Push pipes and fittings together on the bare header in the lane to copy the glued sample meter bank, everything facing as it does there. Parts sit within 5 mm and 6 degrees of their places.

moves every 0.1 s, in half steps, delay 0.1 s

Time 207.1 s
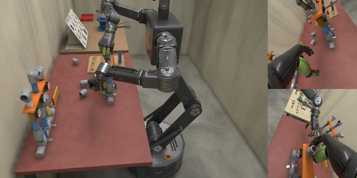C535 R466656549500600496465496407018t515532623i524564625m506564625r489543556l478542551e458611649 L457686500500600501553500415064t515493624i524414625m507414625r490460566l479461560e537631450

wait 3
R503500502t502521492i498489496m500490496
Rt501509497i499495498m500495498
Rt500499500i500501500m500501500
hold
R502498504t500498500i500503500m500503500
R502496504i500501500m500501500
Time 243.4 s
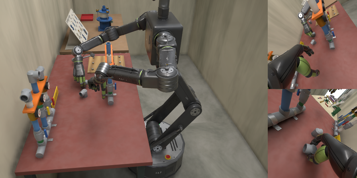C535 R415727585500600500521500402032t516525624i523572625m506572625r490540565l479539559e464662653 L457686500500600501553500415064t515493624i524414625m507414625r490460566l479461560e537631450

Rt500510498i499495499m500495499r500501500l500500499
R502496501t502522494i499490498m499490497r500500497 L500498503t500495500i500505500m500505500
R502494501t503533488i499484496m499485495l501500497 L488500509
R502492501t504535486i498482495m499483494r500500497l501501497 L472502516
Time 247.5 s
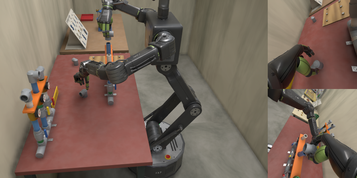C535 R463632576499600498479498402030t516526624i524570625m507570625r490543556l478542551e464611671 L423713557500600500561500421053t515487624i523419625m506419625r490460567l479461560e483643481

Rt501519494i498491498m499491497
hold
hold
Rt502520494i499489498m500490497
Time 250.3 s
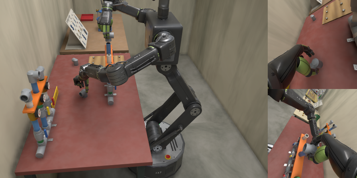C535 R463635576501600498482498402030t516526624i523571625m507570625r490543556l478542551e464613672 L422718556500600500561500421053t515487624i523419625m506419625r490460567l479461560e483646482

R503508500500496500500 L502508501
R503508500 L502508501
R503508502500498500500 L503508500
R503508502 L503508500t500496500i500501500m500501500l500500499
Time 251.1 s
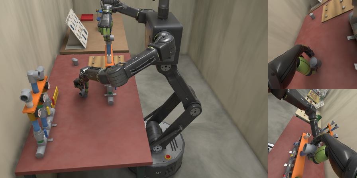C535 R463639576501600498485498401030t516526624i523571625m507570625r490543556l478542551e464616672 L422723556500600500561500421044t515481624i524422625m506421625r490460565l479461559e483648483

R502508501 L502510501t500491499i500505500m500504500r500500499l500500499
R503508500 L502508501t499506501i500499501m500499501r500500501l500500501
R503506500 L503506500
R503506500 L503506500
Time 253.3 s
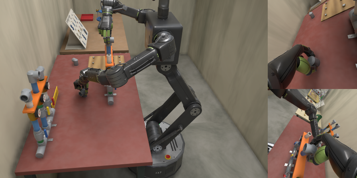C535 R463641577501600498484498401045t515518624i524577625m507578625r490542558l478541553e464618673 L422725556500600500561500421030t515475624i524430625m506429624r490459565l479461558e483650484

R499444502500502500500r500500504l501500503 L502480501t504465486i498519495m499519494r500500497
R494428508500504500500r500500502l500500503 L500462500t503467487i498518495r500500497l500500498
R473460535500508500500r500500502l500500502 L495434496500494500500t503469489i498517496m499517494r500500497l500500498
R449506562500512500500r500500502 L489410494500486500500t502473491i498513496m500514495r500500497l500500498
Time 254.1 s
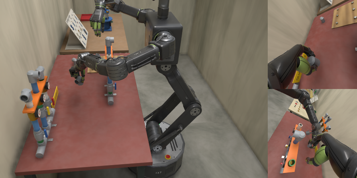C535 R448637594501600497472498404054t515512624i524581625m507581625r490540565l479540559e469619683 L418697554499600501572501430029t515475624i524431625m506429625r490459558l479459552e483637480

R443546567502514501500l500499501e532524543 L524392483501480498500r499499499l500499499
R441546568500514503500 L534390486500478500500t501486496i499507498m500507497
R441552568500514500500 L545400487500480500500t501484496m500508497r499499499
R441550568500514500500 L554402489500480500500r500498499
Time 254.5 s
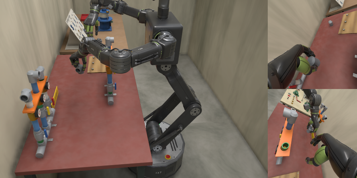C535 R435648609500600498462498407054t516512624i524581625m507581625r490540566l479539560e477625693 L423674551499600501582502443030t515475624i524431625m506430625r490458557l478458551e487624474

R443550567502514501500 L564408489501480498500t502480494i499509498m500510497
R443550567502512501500 L571412490501480498500t502478494i499510498m500511497
R444552565502512501500 L579418490498480499500t502477493i498511497m500512496
R444554565502514501500 L585424492498480499500i498511497
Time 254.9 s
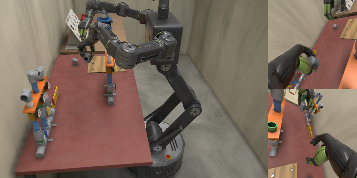C535 R422660624500600498454498411054t516512624i524581625m507581625r490540566l479539560e481631698 L437654549498600502590503456029t515475624i524431625m506430625r490457556l478458551e495615469

R444556565502514501500 L591432495501480498500t501479494
R445556564499514502500 L592438496501480498500t501480495i499510498m500511497e532456492
R446558562499514502500 L584450497498482499500e526458495
R446560562502514501500e495514494 L572464498498486499500t501481495i499509498m500510497e521466499
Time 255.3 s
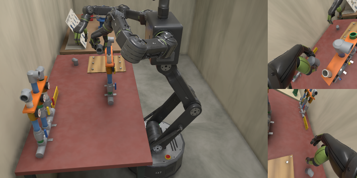C535 R409673638500600498444498417054t516512624i524581625m507581625r490540566l479539560e483636699 L456640548497600502595504470029t515475624i524432625m506430625r490457556l478458551e502606466

R448562561502514501500 L552484498500490497500t501483495i499508498m500509497
R447562558502514501500 L531496499t501485496i499507498m500508497
R450568555502514501500 L514500498t501487497i499506499m500507498
R454572553502514501500 L506500499500500500500t501488497i499505499
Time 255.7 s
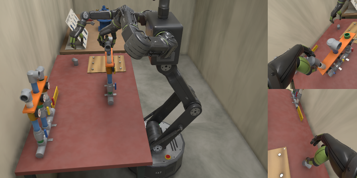C535 R397687652500600499436499423054t516512624i524581625m507581625r490540566l479539560e482640697 L466637548497600502597503476029t515475624i524432625m506430625r490457556l478458551e506602466

R459576546502514501500
R465578541502512501500 Lt500488497
R474572530500512503500
R484560518500510503500
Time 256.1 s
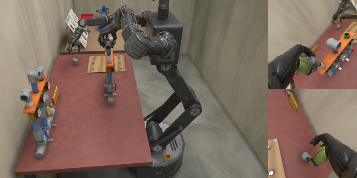C535 R388705662501600499429500430054t516512624i524581625m507581625r490540566l479539560e478647691 L466638548497600502597503477030t515475624i524431626m506430625r490457556l478458551e506601466

R492542507502506501500 Lt500486497
R499526502502504501500
hold
R503500500
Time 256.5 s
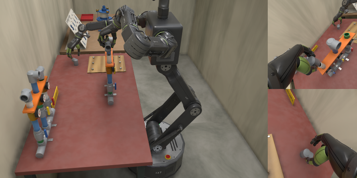C535 R387714664500600499426499433054t516512624i524581625m507581625r490540566l479539560e476652687 L466638548497600502597503476030t515475624i524431626m506430625r490457556l478458551e506601466

hold
Lt501487497
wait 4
R502496497e494492498 L504498498
Lt501488497
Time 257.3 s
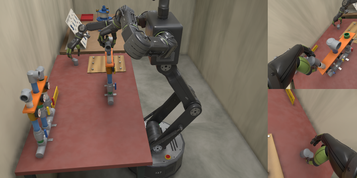C535 R387714664499600500426499433054t516512624i524581625m507581625r490540566l479539560e476652687 L466638548497600502597503476030t515475624i524431626m506430625r490457556l478458551e506601466

Li498506498
R501496498 L502498497
Lt501487497
Lt501483495i499507498m500508497
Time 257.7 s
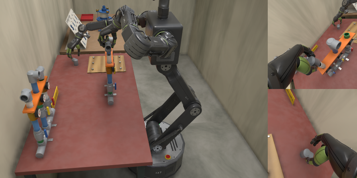C535 R386713664499600500426499433054t516512624i524581625m507581625r490540566l479539560e476651687 L466638548497600502597503476030t515475624i523432625m506430625r490457556l478458551e506601466

Lt501482495i499508498m500509497
Lt501481495i499509498
Lt501480495m500510497
hold
Lt501481495
Lt501482495
Lt500484496i499508498m500509497
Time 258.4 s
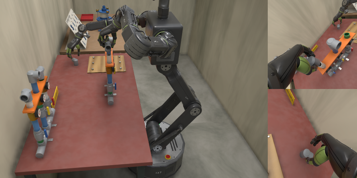C535 R386713664499600500426499433054t516512624i524581625m507581625r490540566l479539560e476651687 L466637548497600502597503476029t516475624i524431625m506430625r490457556l478458551e506601466

R504502498
R503506500 Lt500485496
R504508501 L503498500i499507498m501508497
R504508501
R504508501 L503502500498500499500t501485496
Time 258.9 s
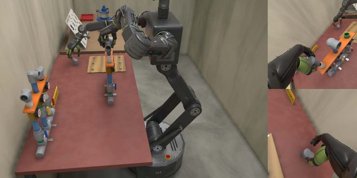C535 R387715664499600500426499433054t516512624i524581625m507581625r490540566l479539560e476652687 L466637548497600502597503476029t515475624i524432625m506430625r490457556l478458551e506601466

R503508500 L506508499
R503508500501500498500 L506510499t501483495m499509497
R504508501 L504510501498500499500t501482495i499508498
R504506501 L503508500t501481495m500510497
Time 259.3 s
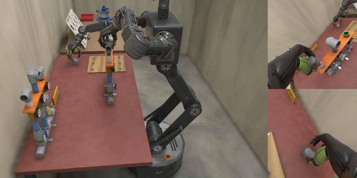C535 R387717664500600500426500433054t516512624i524581625m507581625r490540566l479539560e476653686 L466639548498600501597502476029t515475624i524432625m507430625r490457556l478458551e505602466

R503506500500502500500 L503508500498500499500t501481495i498509498
R503506500 L506508499
R504508498 L506510499
R502508497 L503510500
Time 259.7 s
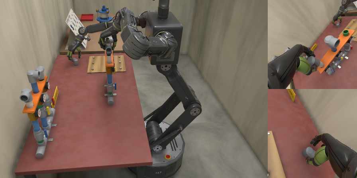C535 R387719665500600500425500433054t516512624i524581625m507581625r490540566l479539560e476653686 L467641548499600500597501476029t515475624i524431625m507430625r490457556l478458551e504602466

R502508497t500501500 L503510500
R503508500t500508500i500496500m500497500r500500499l500500499 L503510500
R503508500t499505500i500495500m500496500r500500501l501500500 L503508500
R501508498t499501500i500499500m500498500r500500501 L504508498
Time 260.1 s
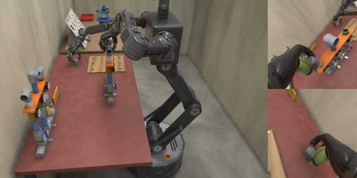C535 R387722664500600500425500433052t516514624i524580625m507580625r490540566l479539560e476655685 L467644548499600500597501476029t515475624i523431625m507430625r490457556l478458551e504603466

R501506498t500511498i499494499m499494499r500500499l500501499 L502508497
R503506500t500499500i500499500m499500500r500500499l500501500 L501508498t502482495i499508498
R503506500t501509499i500494500m500496500r500500498l500500499 L503508500
R501508498t500496501i500501501m500501501r500500501l500500501 L503506500
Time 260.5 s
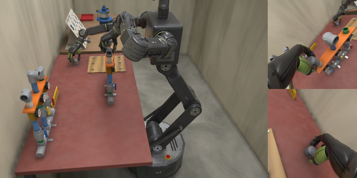C535 R387724664500600500425500433038t515522624i523574625m506575624r490540565l479539559e475656684 L467646548499600500597501476029t515475624i523431625m507430625r490457556l478458551e503604466

R501508498i500501500 L503506500
L503508500
L504508498
Rt500499500 L503498500500500500500
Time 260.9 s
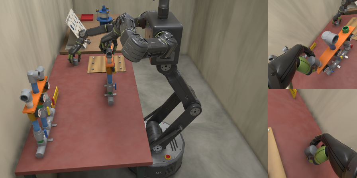C535 R387726664500600500425500433042t515519624i524575625m506576625r490540566l479539560e475657683 L467648548499600500597501476029t516475624i524431625m507430625r490457556l478458551e503605466

hold
hold
hold
L504498498
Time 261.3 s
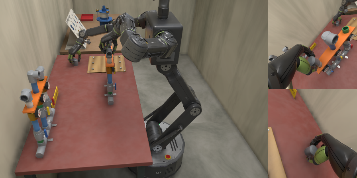C535 R387726664500600500425500433043t515518624i524575625m506576625r490540566l479539560e475657683 L467648548499600500597501476029t516475624i524432625m507430625r490457556l478458551e503605466

hold
hold
Lt501481494i499509498
Rt500503500i500499500m500498500 L501500498498500499500t500489497i499505499m500506498
R501498498t501508499i500497500m500496499r500500498l500500499 Lt500499500i500501500m500501500
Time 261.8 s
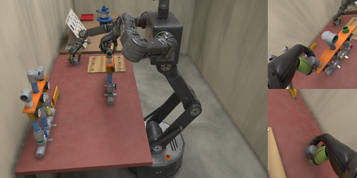C535 R387726664500600500425500433043t515518624i524575625m506576625r490540566l479539560e475657683 L467648548499600500597501476029t516475624i524432625m507430625r490457556l478458551e503605466

Rt500504500i500499500m500498500r500500499l501500500 Lt500502500i500498500m500498500
Rt501514497i499493499m500493498r500500498l500500498
Rt500502500i500498500m500499500r500500501l501500500 L504498498i500498500
Rt501515497i499492499m500492498r500500499l500500499 Lt500502500i500497500m500498500
